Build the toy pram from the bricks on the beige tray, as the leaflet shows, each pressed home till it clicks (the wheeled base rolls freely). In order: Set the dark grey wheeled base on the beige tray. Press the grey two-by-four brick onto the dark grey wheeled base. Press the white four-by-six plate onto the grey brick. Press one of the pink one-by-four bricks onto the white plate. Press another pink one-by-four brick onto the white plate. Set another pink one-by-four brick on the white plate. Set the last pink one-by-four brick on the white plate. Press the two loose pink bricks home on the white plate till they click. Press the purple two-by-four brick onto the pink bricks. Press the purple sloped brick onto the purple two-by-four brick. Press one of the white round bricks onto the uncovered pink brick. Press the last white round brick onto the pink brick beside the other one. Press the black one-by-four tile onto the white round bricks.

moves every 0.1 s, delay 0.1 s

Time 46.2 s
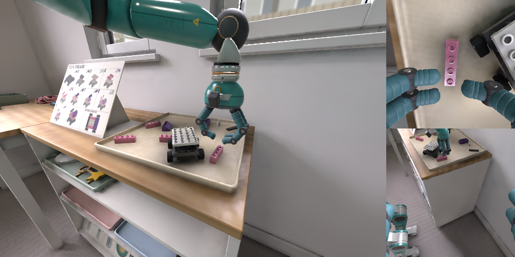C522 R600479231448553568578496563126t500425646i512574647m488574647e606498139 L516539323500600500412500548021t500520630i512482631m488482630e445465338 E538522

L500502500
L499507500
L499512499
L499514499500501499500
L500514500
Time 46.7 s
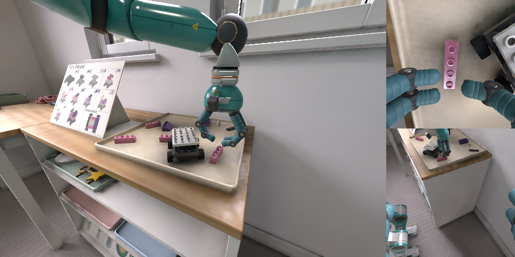C522 R600479231448553568578496563126t500425646i512574647m488574647e606498139 L516542323500600500412500548021t500520630i512482631m488482630e445466338 E538522

L500512500500500500500
L500508500
L500504500
hold
hold
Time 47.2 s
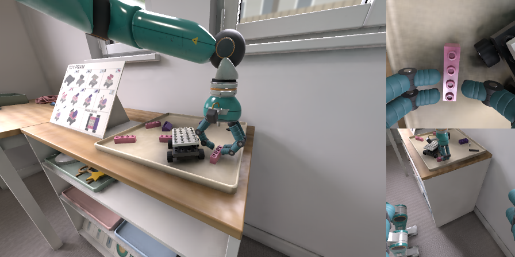C522 R600479231448553568578496563126t500425646i512574647m488574647e606498139 L516547323500600500412500548021t500520630i512482631m488482630e445469338 E538522

Lt500495500i500504500m500504500
Li500505500m500505500
Lt500495500i500505500
Lt500497500i500505500m500505500
Lt500497500i500505500m500505500
Lt500499500i500502500m500502500
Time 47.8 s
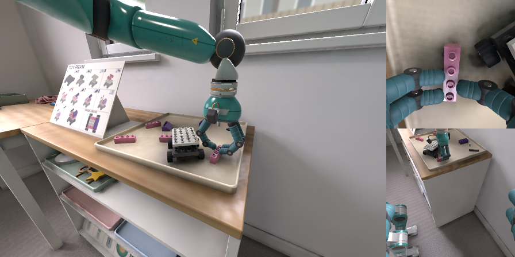C522 R600479231448553568578496563126t500425646i512574647m488574647e606498139 L516547323500600500412500548010t500514630i512487631m488487630e445469338 E538522

Lt500497497i500503498m500502498
Lt500493494i500506496m500505496
L500499500t500490493i500508495m500508495
L500492500
L500483500t500489493i500509495m500509496
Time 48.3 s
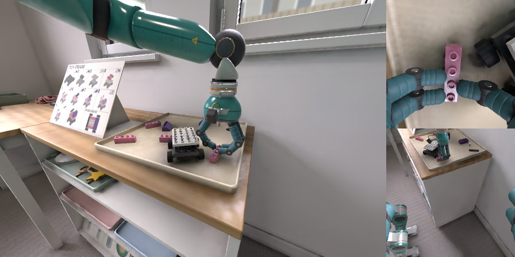C522 R600479231448553568578496563126t500425646i512574647m488574647e606498139 L516547323500600500412500548009t500514630i512488631m488488630e445469338 E538522

L499472500
L499464500501502499500
L495464501501510499500
L490471501501519500500
L490482501500527501500e488487498
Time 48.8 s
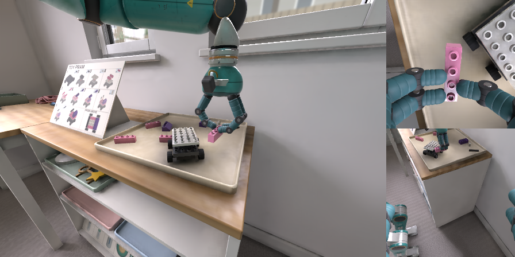C522 R600479231448553568578496563126t500425646i512574647m488574647e606498139 L514531323502600501418501557009t500515630i512488631m488488631e442462337 E538522

L492490501500532501500e492490498
L493494501500535501500
L493495501500535501500
L493496500500535501500
L494496501500535501500
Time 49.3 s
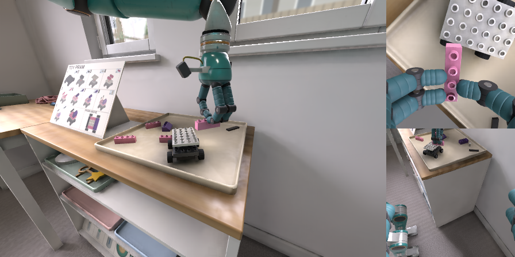C522 R600479231448553568578496563126t500425646i512574647m488574647e606498139 L510526324501600501464499593009t500515630i512488631m488488631e437458336 E538522

L494496501501535500500
L493497501501535500500
L493497501500535501500
L494497501500535501500e495494498
L494497501500535501500e495494498
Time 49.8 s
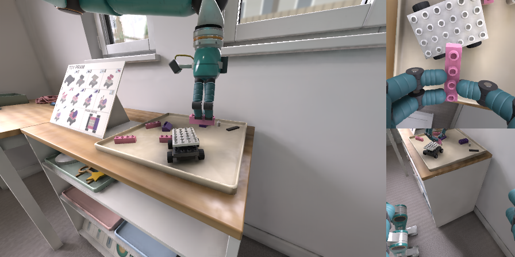C522 R600479231448553568578496563126t500425646i512574647m488574647e606498139 L506524324501600501534499594009t500515630i512488631m488488631e432456335 E538522

L493497500500536501500
L492498500500536501500
L492497501500535500500
L492499501499535500500
L491502501499535501500
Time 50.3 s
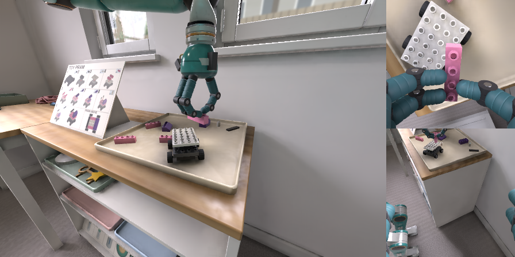C522 R600479231448553568578496563126t500425646i512574647m488574647e606498139 L503523324501600501581499559009t500515630i512488631m488488631e429456334 E538522

L491506501500533501500
L492510501500528501500
L495515501500517500500
L498517500
L499512500500501500500
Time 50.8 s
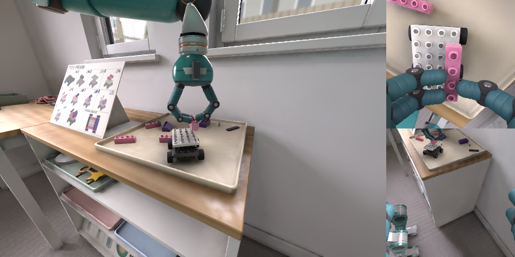C522 R600479231448553568578496563126t500425646i512574647m488574647e606498139 L499528325500600500599500516009t500515630i512488631m488488631e425457333 E538522

hold
hold
hold
L501502500
L501505500
L501505500
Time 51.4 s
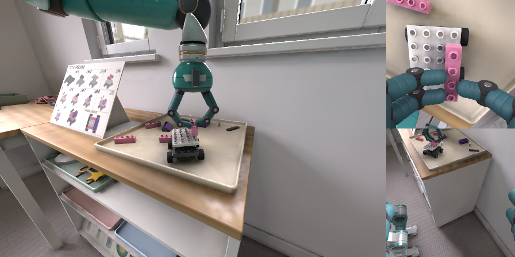C522 R600479231448553568578496563126t500425646i512574647m488574647e606498139 L499531325500600500599500516009t500515630i512488631m488488631e426459334 E538522

L500503500e502497500
L500502500
L500503500
L500504500
L500505500
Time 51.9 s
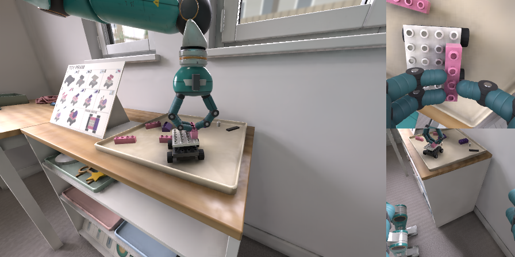C522 R600480231448553568578496563126t500425646i512574647m488574647e606498139 L499532325500600500599500516009t500515630i512488631m488488631e426459334 E538522

L500507500
L500507500
L499507500
L499508500
hold
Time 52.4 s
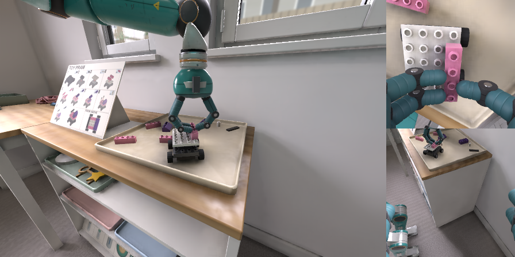C522 R600480231448553568578496563126t500425646i512574647m488574647e606498139 L499533325500600500599499516009t500514629i512488630m488488631e426459334 E538522

L500508500
hold
hold
hold
L499503500t500494497i500505498m500505498
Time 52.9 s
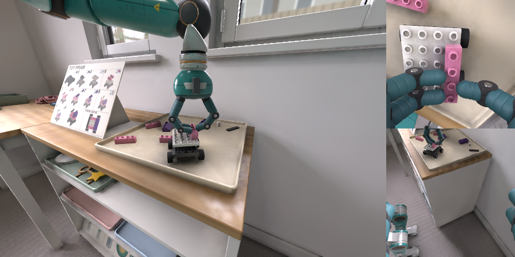C522 R600480231448553568578496563126t500425646i512574647m488574647e606498139 L499534325500600500599499516010t500514629i512488630m488488630e427460334 E538522

L499500500t500499500i500501500m500501500
Lt500502500i500498500m500499500
L499498500t500503500i500497500m500497500
L498492501t500504500i500495500m500495500
L496485504501502500500m500495500
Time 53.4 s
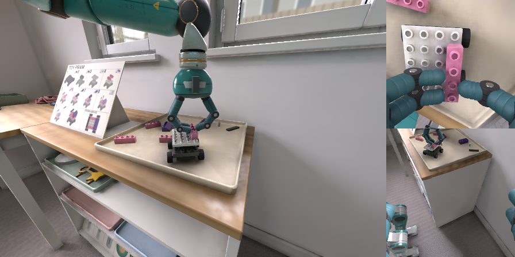C522 R600479231448553568578496563126t500425646i512574647m488574647e606498139 L499533325500600500599500516013t500517629i512486630m488486630e426459334 E538522

L490484508503511498500t500502500i500497500
L484486513506522497500
L482492514508530498500
L483497513507534499500i500499500
L484500513505536502500
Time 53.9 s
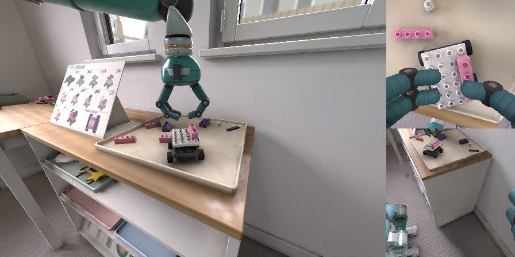C522 R600479231448553568578496563126t500425646i512574647m488574647e606498139 L492527330505600509598497481020t500519629i512482630m488482630e417455330 E538522

L485501513504536504500
L486501512503536505500
L486501512502537505500
L486502512501537505500
L486503512501536505500
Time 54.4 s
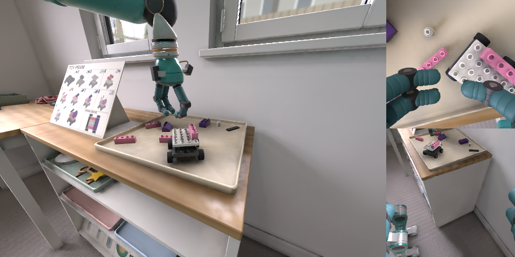C522 R600479231448553568578496563126t500425646i512574647m488574647e606498139 L484527337505599511565505424020t500519629i512482630m488482630e409452325 E538522

L487506512499536505500
L487510512497536505500
L489516510494534505500e501500501
L491521508493530504500
L495523505495518503500
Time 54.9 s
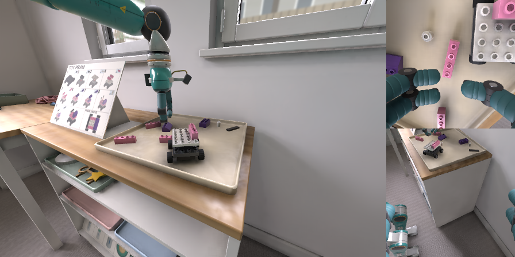C522 R600479231448553568578496563126t500425646i512574647m488574647e606498139 L478533343501600503506503400020t500519629i512482630m488482630e407452324 E538522

L498522501498507501500
L500513500
hold
hold
hold
L501506500
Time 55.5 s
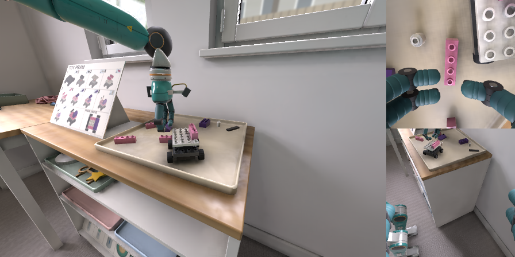C522 R600479231448553568578496563126t500425646i512574647m488574647e606498139 L477540344500600500495500400020t500519629i512482630m488482630e409455326 E538522

L502512500
L501515500
L500514500
L500511500
L500508499
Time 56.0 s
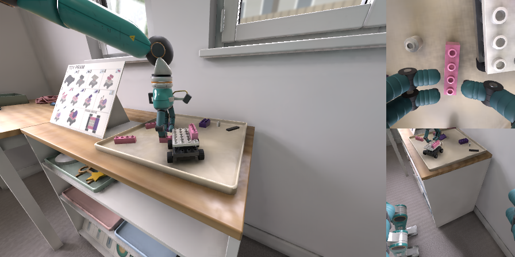C522 R600479231448553567578496563126t500425646i512574647m488574647e606498139 L477545344500600500495500400020t500519629i512482630m488482630e410457327 E538522

hold
L500501500
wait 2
Lt500495500i500505500m500505500
hold
Lt500495500
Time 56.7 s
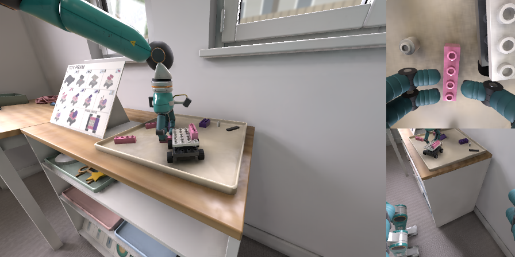C522 R600479231448553568578496563126t500425646i512574647m488574647e606498139 L477547344500600500495500400019t500518629i512482630m488483630e411458327 E538522

Lt500497500i500505500m500505500
Lt500497500i500505500m500505500
Lt500502500i500499500m500500501
Lt500498497i500502498m500501498
Lt500493495i500505497m500504497
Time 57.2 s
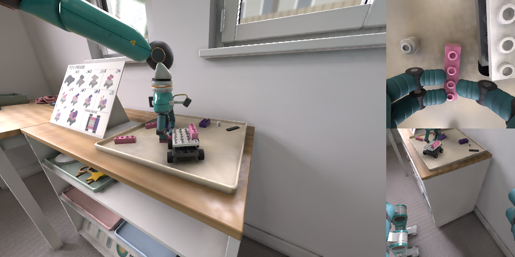C522 R600479231448553568578496563126t500425646i512574647m488574647e606498139 L477547344500600500495500400009t500514630i512487631m488489631e411458327 E538522

Lt500489494i500509496m500509496
Li500508497m500507497
Lm500507497
Lt500491495i500508496m500508496
L500500500t500492496m500507497
Lt500496498i500504498m500503498
Lt500501500i500499500m500499500
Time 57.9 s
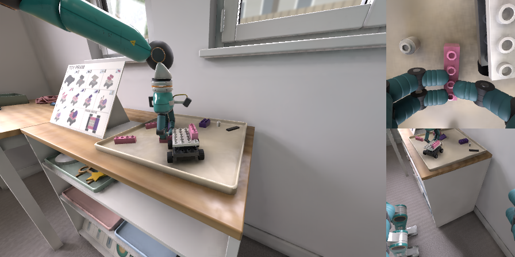C522 R600479231448553568578496563126t500425646i512574647m488574647e606498139 L477547344500600500495500400004t500511628i512490630m488490630e411458327 E538522

Lt500502500i500498500m500498500
Lt500504500i500496500m500497500
Lt500506500i500493500m500493500
Lt500506500
Lt500504501
Lm500497500
Li500499501m500498501
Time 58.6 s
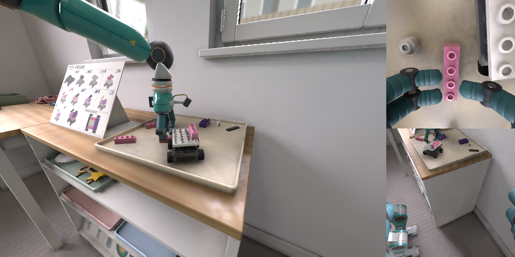C522 R600479231448553568578496563126t500425646i512574647m488574647e606498139 L477547344500600500495500400018t500518629i512483630m488483630e411458327 E538522

hold
L500501500
L500502500
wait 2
Lt500498501i500502500m500502500
Lt500495501i500505500m500505500
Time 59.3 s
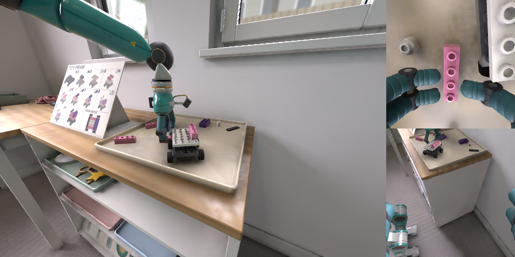C522 R600479231448553568578496563126t500425646i512574647m488574647e606498139 L477548344500600500495500400020t500519629i512482631m488482631e411458327 E538522

Lt500495500i500505500m500505500
Lt500496500i500505500m500505500
Lt500497500i500505500m500505500
Lt500497500i500503500m500505500
Lt500499498i500502498m500502498
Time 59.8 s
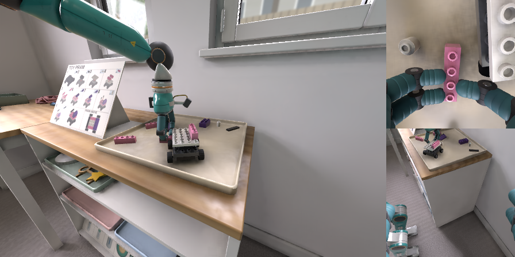C522 R600479231448553568578496563126t500425646i512574647m488574647e606498139 L477547344500600500495500400009t500514630i512487632m488488631e411458327 E538522

Lt500494495i500505496m500505496
Lt500490493i500508495m500508495
L500494500t500490493
L500486500500499500500t500489493i500509496m500509496
L500477500501491500500
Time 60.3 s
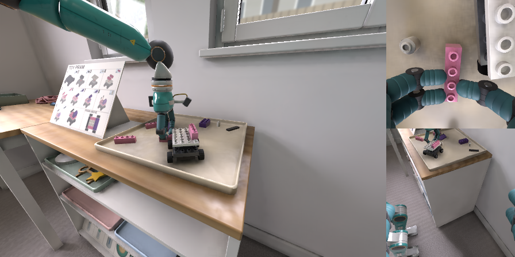C522 R600479231448553567578496563126t500425646i512574647m488574647e606498139 L477546344500600500495500400009t500514630i512488631m488488631e411458327 E538522

L500472499502481499500m500509495
L501472498503472498500
L502475496503466498500
L503479493502464498500
L504481492501464498500
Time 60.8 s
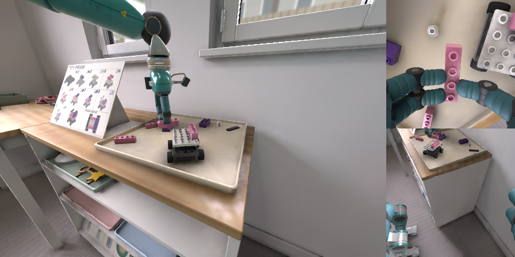C522 R600479231448553568578496563126t500425646i512574647m488574647e606498139 L478532342502600505539504408009t500514630i512488631m488488631e407453324 E538522

L505484489500464498500
L507487487499464497500
L507490485499464497500
L508492484499464498500
L509494482498464499500e506497504
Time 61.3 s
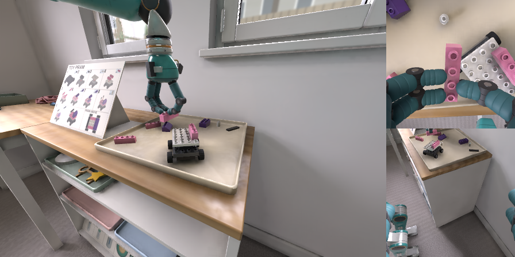C522 R600479231448553568578496563126t500425646i512574647m488574647e606498139 L481525336503600506587501452009t500514630i512488631m488488631e407451323 E538522

L510496480497463499500
L511502479496465500500
L511509478495468501500
L508514483496478501500
L505517489
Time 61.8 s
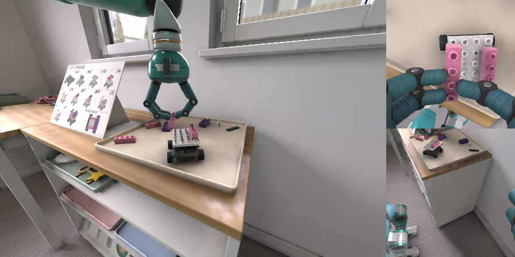C522 R600480231448553567578496563126t500425646i512574647m488574647e606498139 L486526325500600500599500511009t500514630i512488631m488488631e412452327 E538522

L502514495500498500500
hold
L500501500
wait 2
L500501500
L501502501
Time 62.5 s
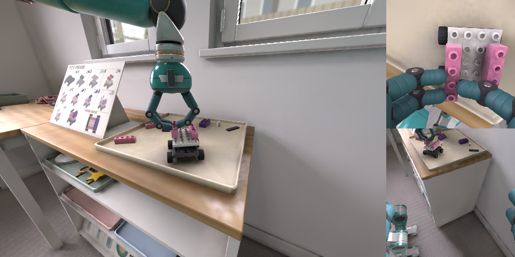C522 R600480231448553568578496563126t500425646i512574647m488574647e606498139 L487531323500600500599500516009t500514630i512488631m488488631e414455328 E538522

L501503501
L501503500
L500503499
L500503500
L500504500
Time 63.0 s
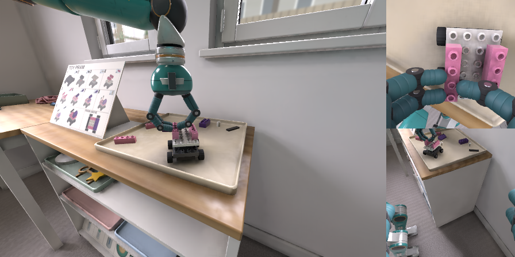C522 R600480231448553568578496563126t500425646i512574647m488574647e606498139 L487532323500600500599500516009t500514630i512488631m488488631e415456329 E538522

L500505500
L499506500
L499507500
L499507500
L499507500
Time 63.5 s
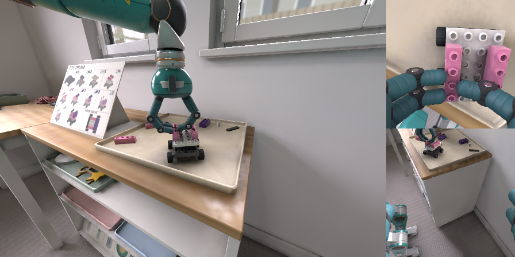C522 R600480231448553568578496563126t500425646i512574647m488574647e606498139 L487533323500600500599500516009t500515630i512488630m488488630e415456329 E538522

L500508500
L500508500
hold
hold
hold
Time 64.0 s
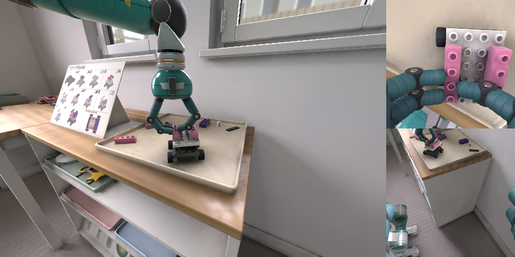C522 R600480231448553568578496563126t500425646i512574647m488574647e606498139 L487534323500600500599500516010t500514629i512487630m488487630e415457329 E538522

hold
hold
hold
hold
hold
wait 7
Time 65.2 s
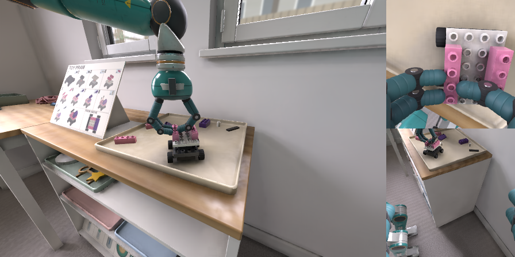C522 R600480231448553568578496563126t500425646i512574647m488574647e606498139 L487534323500600500599500516009t500514629i512488630m488488630e415457329 E538522

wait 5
L500501500t500492496i500508497m500507497
L500498500t500497499i500503499m500503499
L500498500t500501500i500499500m500499500
L500497500t500502500i500498500m500498500
L498491502t500504500i500496500m500496500
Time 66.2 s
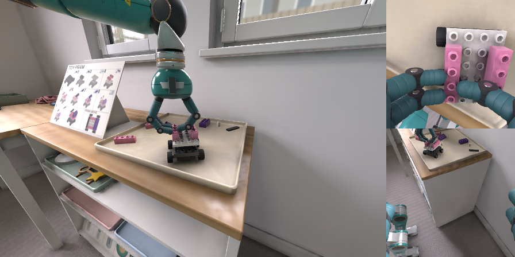C522 R600479231448553568578496563126t500425646i512574647m488574647e606498139 L487534323500600500599500516010t500515629i512487630m488487630e415456329 E538522

L496485506502501499500t500504500i500495500m500495500
L490484516510506496500t500503500
L482487527519512493500t500502500i500497500
L477493535525517495500
L475498539526522499500
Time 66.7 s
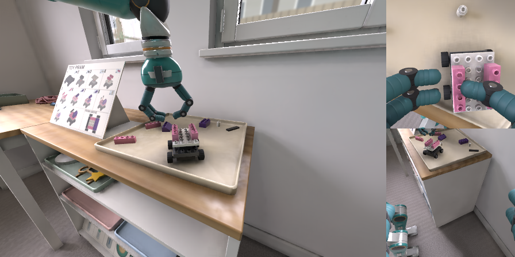C522 R600479231448553568578496563126t500425646i512574647m488574647e606498139 L482527332508598519600492503020t500519629i512482630m488482630e407451324 E538522

L473500545519528507500
L470501551511532514500
L469502554507533518500
L470503552505532518500
L474504546496527515500
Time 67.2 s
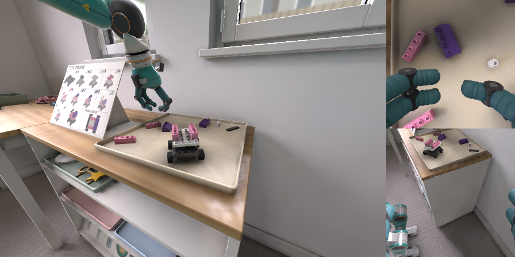C522 R600480231448553568578496563126t500425646i512574647m488574647e606498139 L467527358507592539586514450020t500519629i512481631m488482630e396446314 E538522

L478504540486522513500
L483509533479519510500
L487519527474516507500e528518526
L491525519477512504500
L497524509489506501500
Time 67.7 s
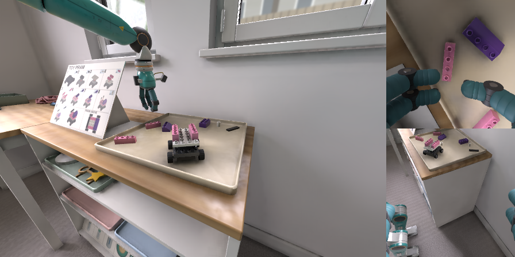C522 R600480231448553568578496563126t500425646i512574647m488574647e606498139 L457533376500600506559504419020t500519629i512481631m488482630e404452321 E538522

L498520501
L499509499
L500502500
hold
hold
L500507501500501500500
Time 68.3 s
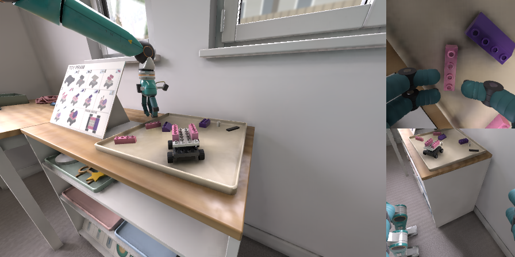C522 R600480231448553568578496563126t500425646i512574647m488574647e606498139 L456540377500600500557500418020t500519629i512481631m488482630e408456325 E538522

L501513502
L501516501
L501514501
L500511500
L500508500
